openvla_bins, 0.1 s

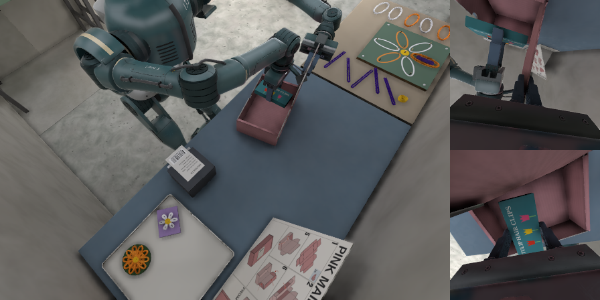R 177 -210 838, 2 44 90, -58 74 -35, 57. L 276 -266 778, -45 89 -13, 88 42 -21, 6. Base. Camera 782, -4 -44 -90

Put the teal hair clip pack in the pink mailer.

131 130 145 128 124 120 129 128 128 128 128 128 128 13 128 128 128
